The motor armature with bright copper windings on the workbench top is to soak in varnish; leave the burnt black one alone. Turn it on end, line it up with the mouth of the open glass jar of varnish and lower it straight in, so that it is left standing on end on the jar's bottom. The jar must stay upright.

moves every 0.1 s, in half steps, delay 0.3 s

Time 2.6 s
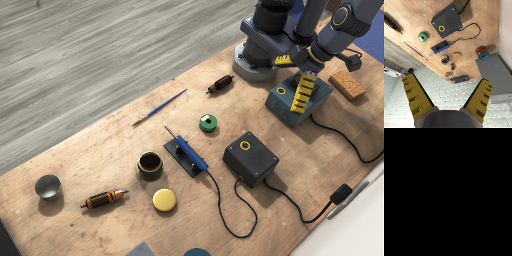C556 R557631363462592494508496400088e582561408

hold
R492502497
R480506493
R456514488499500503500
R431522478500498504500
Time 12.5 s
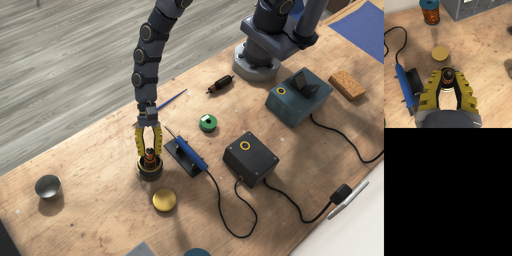C556 R489690358510569428401502488017e502612409

hold
hold
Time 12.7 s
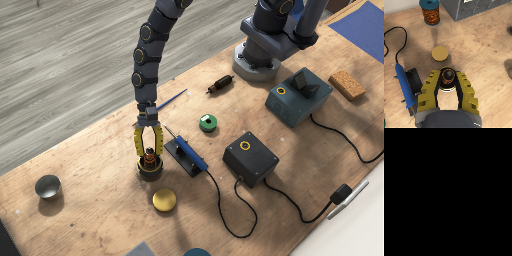C556 R489690358510569428401502488046e502612409

R500496504
R497486514
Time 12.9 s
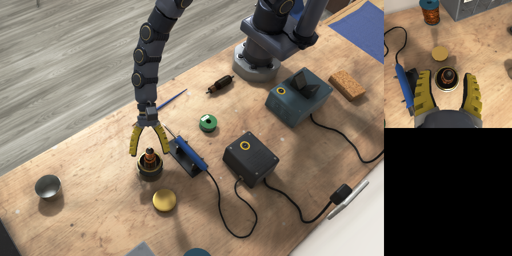C556 R489690358510569428401502488063e502612409

R496468527
R495444547
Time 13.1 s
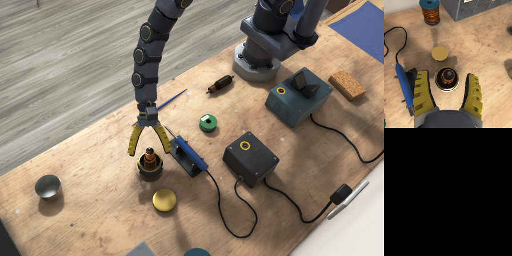C556 R489690358510569428401502488063e502612409

R494430561500500500500
R491430558
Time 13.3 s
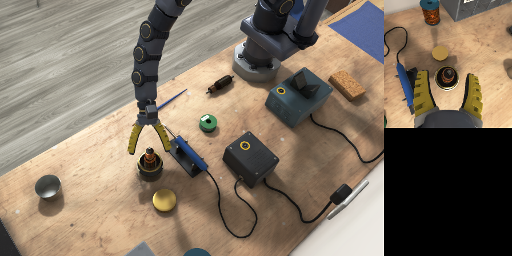C556 R489688359510569428401502488063e502610410

R493444548
R496462534
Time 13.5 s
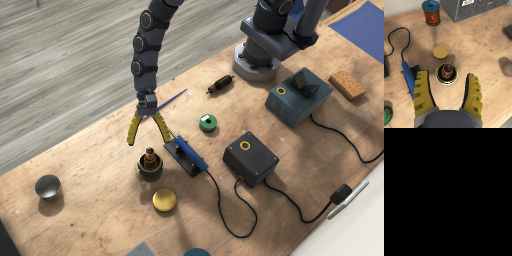C556 R488681366510569428401502488063e503601416

R499478520
R499490507
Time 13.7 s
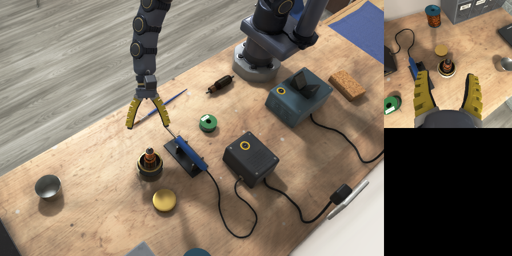C556 R487675371509569428401501489063e504598418

hold
R500500500
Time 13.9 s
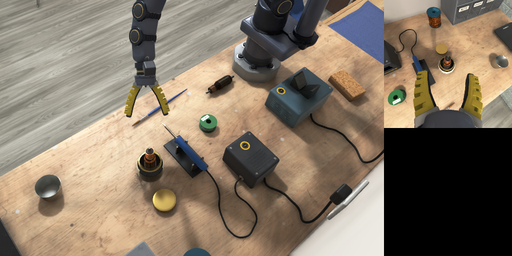C556 R487671375509569428401502489063e505594422

hold
hold
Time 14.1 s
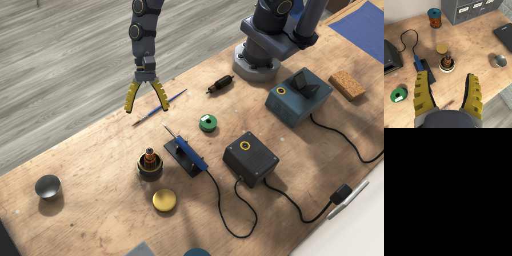C556 R487669376510569428401502488063e505593422

hold
hold
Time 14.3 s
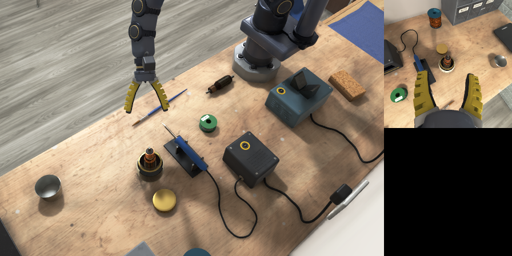C556 R487669376510569428401502488063e505593422

hold
hold
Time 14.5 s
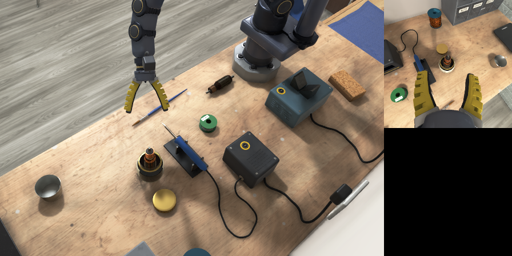C556 R487669376510569428401502488063e505593422

hold
hold
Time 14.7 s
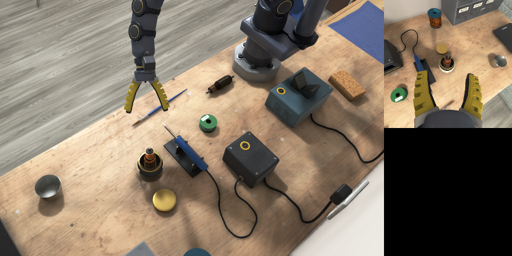C556 R487669376510569428401502488063e505593422

hold
